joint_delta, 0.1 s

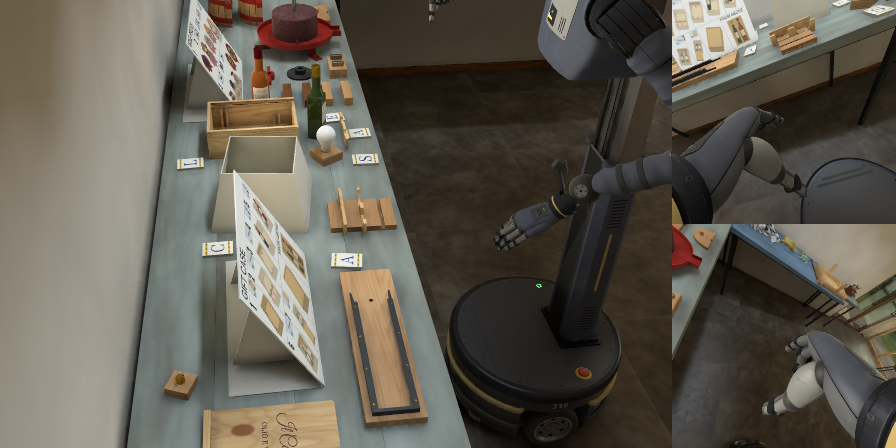R joints 65 105 -86 123 -121 97 -42, 256 -573 1087, 0 0 -100, -42 -91 0, 63, tips 15 -6 124, 15 100 125, 6 43 74, -10 40 66, -21 39 60. L joints -47 21 -20 108 -29 -19 65, 183 149 773, 5 -31 -95, -99 -11 -1, 96, tips 15 12 123, 21 -106 124, 4 -106 125, -12 -107 122, -28 -104 102. Torso joints 861. Base. Camera 838 1576 1960, -10 -79 -61, -99 13 0

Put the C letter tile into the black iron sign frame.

R500496502500501506502500t500500500m500500500r500500500l500500500 L500503500501503500501500 B544502550
